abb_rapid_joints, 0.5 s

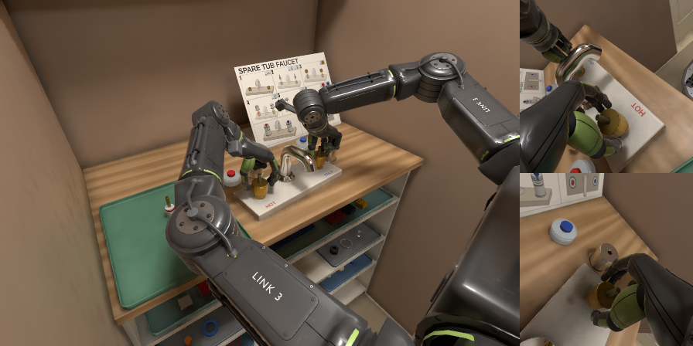R joints 115 32 -119 91 86 -104 137, 515 -270 63, 0 0 -100, 7 -100 0, 50, tips 15 14 125, 24 79 126, 6 79 125, -10 40 66, -21 39 60. L joints 89 5 -75 48 114 -86 -67, 538 -42 67, -1 0 -100, 34 94 0, 51, tips 15 -14 125, 24 -79 125, 6 -80 125, -10 -40 66, -22 -39 60. Torso joints 306. Base. Camera 111 354 505, 60 -56 -57, -69 -72 -1
T_ROB_R: MoveAbsJ [115.2,32.5,-118.8,91.2,86.2,-103.6,136.9], vmax, fine, tool0;
T_ROB_R: g_MoveTo 49.7;
T_ROB_R: Set_thumb [15.1,14.5,124.7];
T_ROB_R: Set_index [23.8,79.0,125.6];
T_ROB_R: Set_middle [6.4,79.4,125.3];
T_ROB_R: Set_ring [-9.9,40.3,66.2];
T_ROB_R: Set_little [-21.3,38.7,59.9];
T_ROB_L: MoveAbsJ [89.1,5.1,-75.0,47.6,113.5,-86.1,-66.5], vmax, fine, tool0;
T_ROB_L: g_MoveTo 50.7;
T_ROB_L: Set_thumb [14.8,-13.8,124.6];
T_ROB_L: Set_index [23.6,-79.2,125.5];
T_ROB_L: Set_middle [6.1,-79.8,125.4];
T_ROB_L: Set_ring [-9.9,-40.3,66.5];
T_ROB_L: Set_little [-21.5,-39.2,59.8];
Set_torso [305.9];
Set_base [0.0,0.0,0.0];

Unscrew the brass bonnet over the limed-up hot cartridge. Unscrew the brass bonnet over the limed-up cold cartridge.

T_ROB_R: MoveAbsJ [116.6,36.7,-118.5,98.5,79.8,-98.3,126.7], vmax, fine, tool0;
T_ROB_R: g_MoveTo 20.7;
T_ROB_R: Set_thumb [17.3,46.2,116.4];
T_ROB_R: Set_index [22.0,61.1,122.2];
T_ROB_R: Set_middle [5.9,62.4,121.0];
T_ROB_R: Set_ring [-9.9,40.3,63.7];
T_ROB_R: Set_little [-20.8,39.2,57.4];
T_ROB_L: MoveAbsJ [88.4,11.4,-76.0,60.7,109.0,-75.7,-47.3], vmax, fine, tool0;
T_ROB_L: g_MoveTo 20.9;
T_ROB_L: Set_thumb [16.8,-41.4,118.9];
T_ROB_L: Set_index [22.4,-63.0,123.2];
T_ROB_L: Set_middle [6.0,-64.3,122.1];
T_ROB_L: Set_ring [-9.9,-40.3,63.5];
T_ROB_L: Set_little [-20.5,-39.2,56.8];
Set_base [0.0,0.1,0.0];
